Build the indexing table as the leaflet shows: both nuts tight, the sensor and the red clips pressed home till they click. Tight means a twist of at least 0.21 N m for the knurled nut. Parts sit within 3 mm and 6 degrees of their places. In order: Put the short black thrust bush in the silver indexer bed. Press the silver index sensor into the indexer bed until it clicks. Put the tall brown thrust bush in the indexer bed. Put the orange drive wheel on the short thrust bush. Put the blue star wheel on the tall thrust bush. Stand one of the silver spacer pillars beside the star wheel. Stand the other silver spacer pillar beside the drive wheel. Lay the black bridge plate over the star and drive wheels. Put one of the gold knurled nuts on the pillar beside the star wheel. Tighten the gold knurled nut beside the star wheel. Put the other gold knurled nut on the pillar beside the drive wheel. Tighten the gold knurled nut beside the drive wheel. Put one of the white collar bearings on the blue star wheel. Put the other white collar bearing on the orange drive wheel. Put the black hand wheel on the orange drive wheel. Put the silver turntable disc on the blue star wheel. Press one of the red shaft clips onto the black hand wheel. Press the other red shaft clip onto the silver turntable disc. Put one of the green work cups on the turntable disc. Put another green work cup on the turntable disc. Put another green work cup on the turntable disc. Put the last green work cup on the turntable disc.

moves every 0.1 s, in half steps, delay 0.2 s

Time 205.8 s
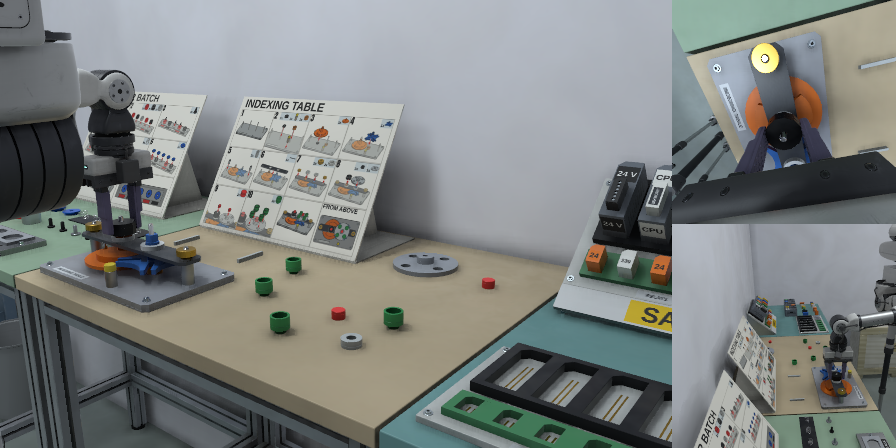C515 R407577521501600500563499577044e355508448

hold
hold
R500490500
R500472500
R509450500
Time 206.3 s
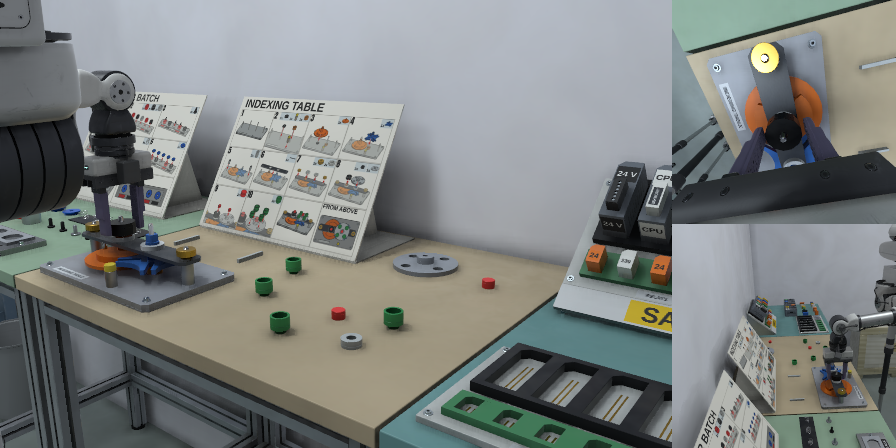C515 R408577521501600500563500577053e355508448

R528430496
R559436491500502500493
R588460486
R607488482500502500500
R615504480
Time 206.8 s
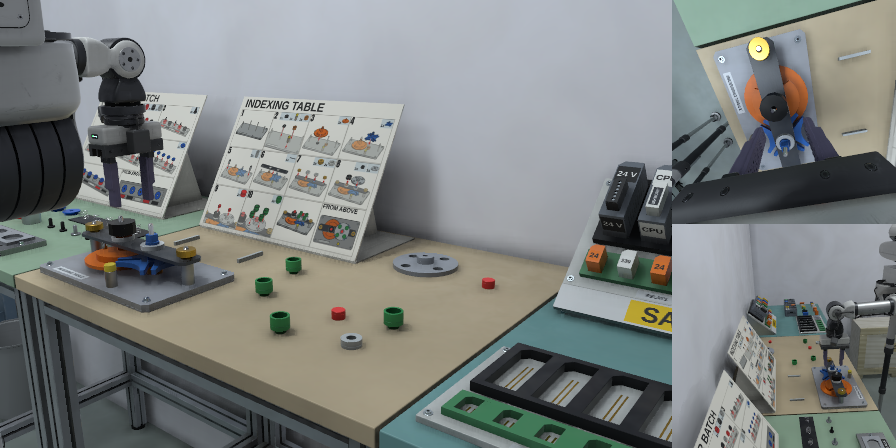C515 R415564520501600500564499577053e357502449

R615514480
R613518481499502498500
R614518483
R615518485502502499500
R615518489502502499500
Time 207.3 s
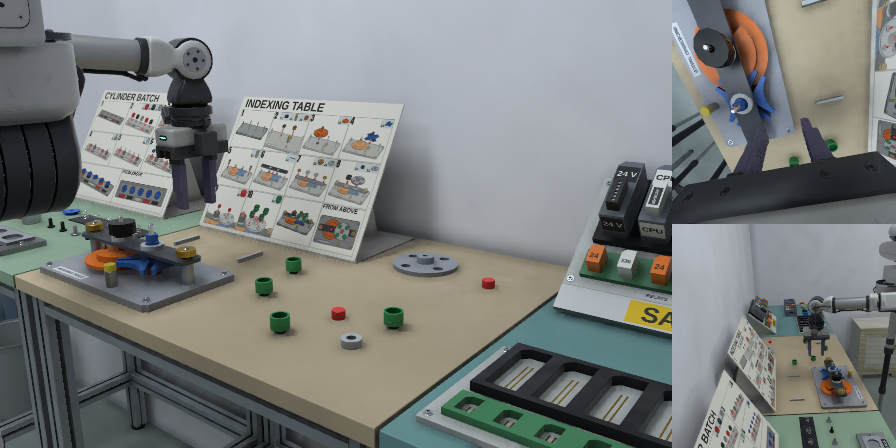C515 R444566515501600500565500576046e369500460

R614520492
R614520496500502500500
R614518499
R615518501
R614518504502502499500
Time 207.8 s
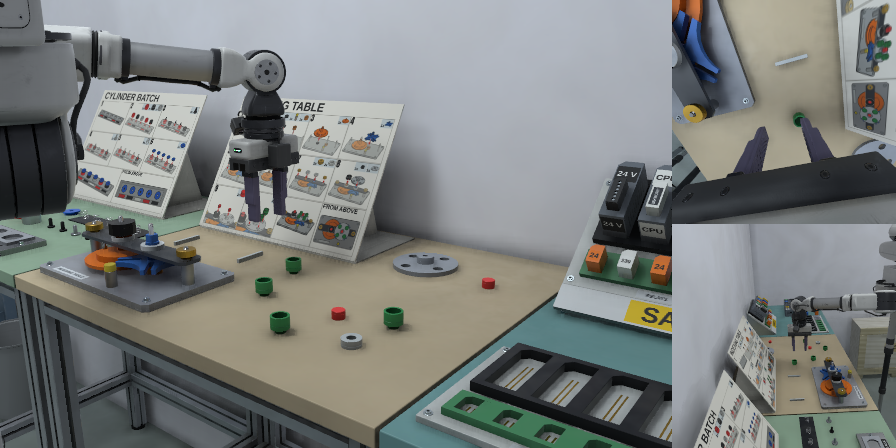C515 R473571512501600500566500575046e389502473

R614518508
R613518511
R614518513499502498500
R612518513
R612520516502502499500
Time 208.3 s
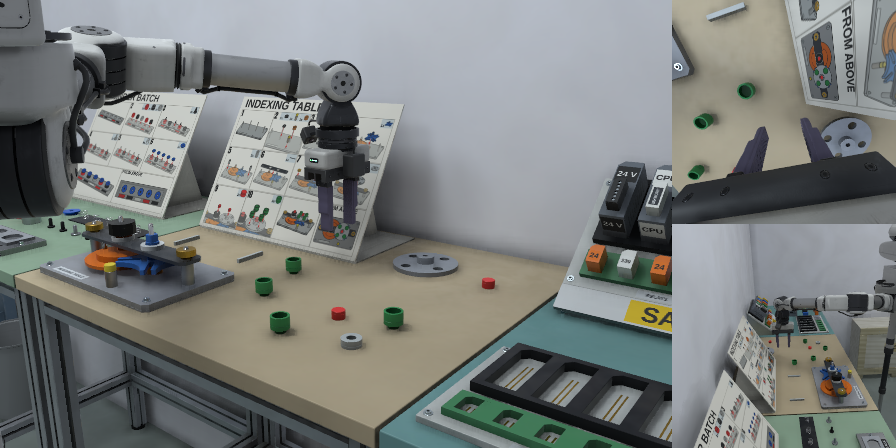C515 R502575514501600500566500575046e415506482

R612522516
R602526515502502499500
R585530513
R559530508
R535528506502502499500
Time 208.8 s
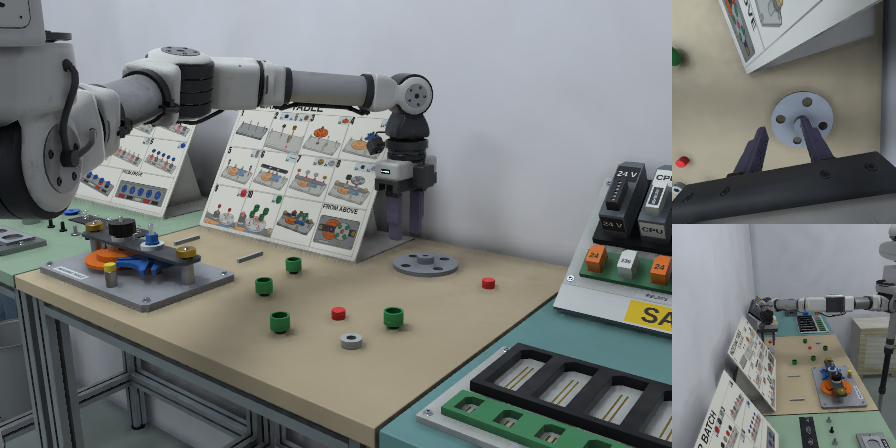C515 R530581517501600499568500574046e445514482

R516520505
hold
hold
R498500501
hold
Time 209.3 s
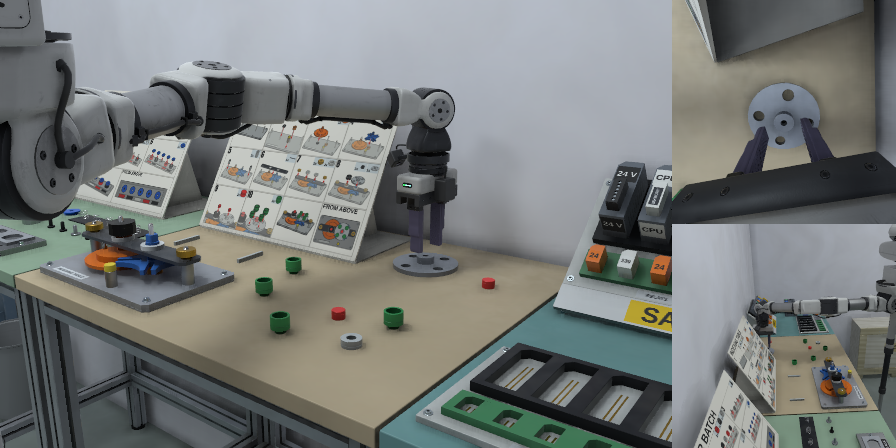C515 R537586518501600500568500573046e455518479

R500506500
R500512500
R499520503
R499524503
R500522500
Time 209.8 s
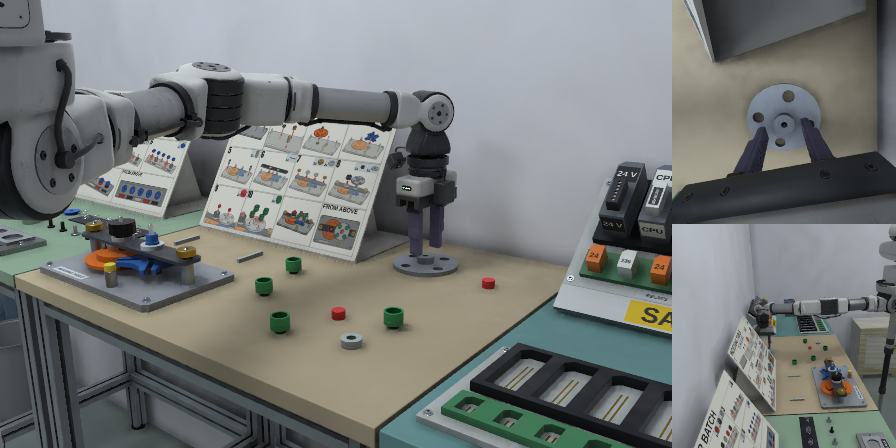C515 R537588518501600500568499573046e455519479

R500516500
R500510500
hold
hold
R500500500500500500474
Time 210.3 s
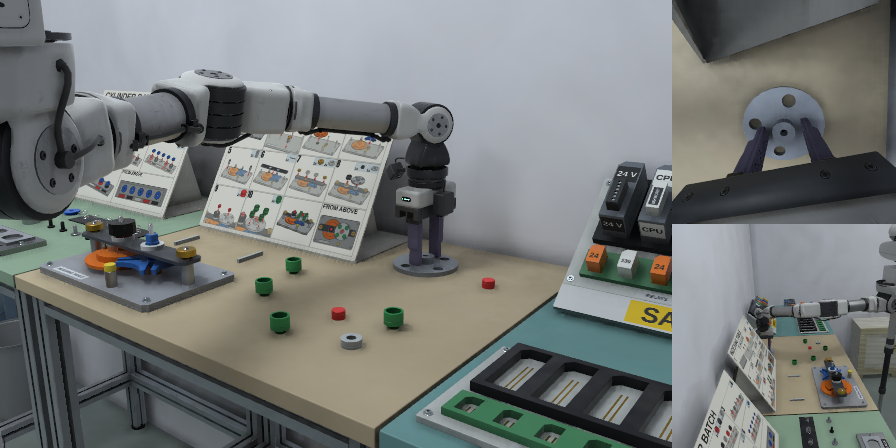C515 R537592519501600500568499573046e455521479

hold
hold
hold
hold
hold
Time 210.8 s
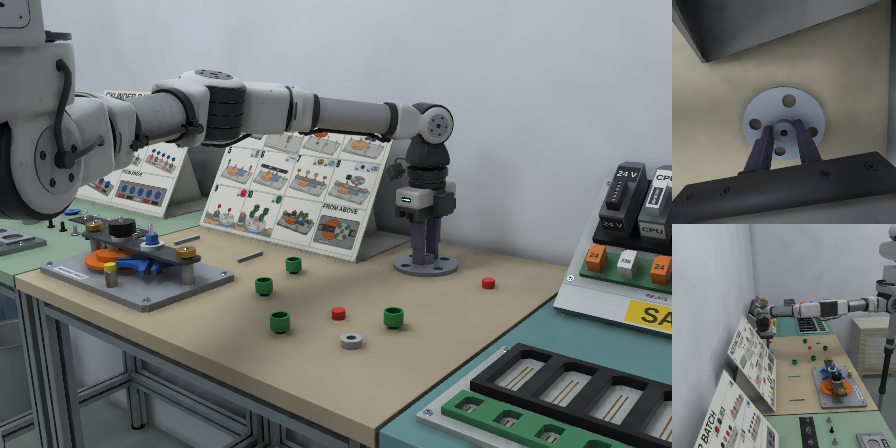C515 R537592519501600500568499573029e455521479

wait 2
R494484497
R482466492500502500500
R454452479500506500500
R426452465500508500500
R403460457498508501500
R396466452498510501500
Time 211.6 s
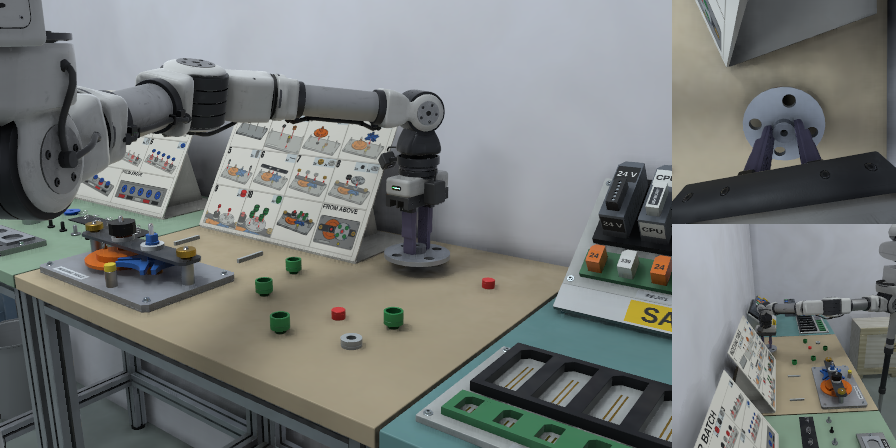C515 R530586516501600501570499571029e449517481

R393472451498510501500
R392474452498508501500
R390474458498508501500
R387474461500510500500
R385474470498510501500
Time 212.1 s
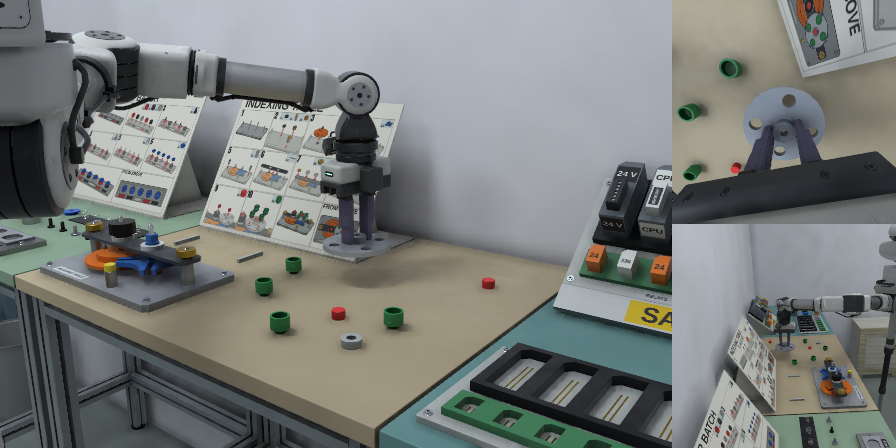C515 R507579505501600500575499566029e419508483

R385474477498508501500
R383474487498508501500
R382474494500508500500
R382472506499510503500
R381472513499510503500
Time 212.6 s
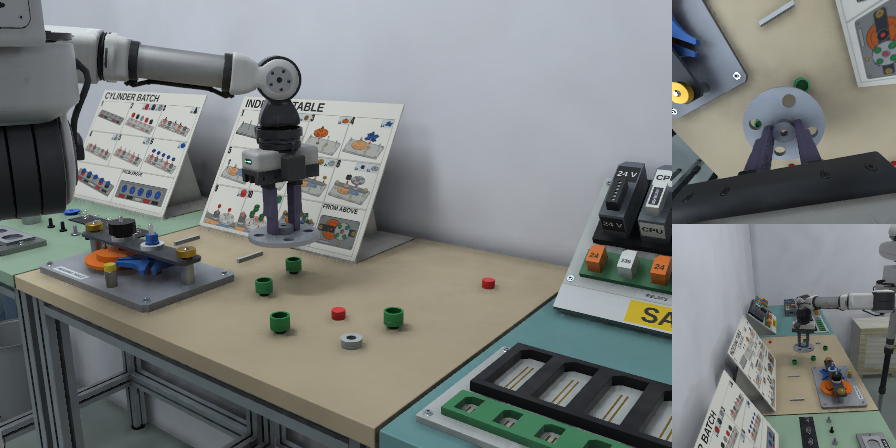C515 R475572498501600500580499559029e391502474

R383474519498508501500
R383476523500508500500
R386478526500508500500
R389482527500508500500
R399490524500508500500
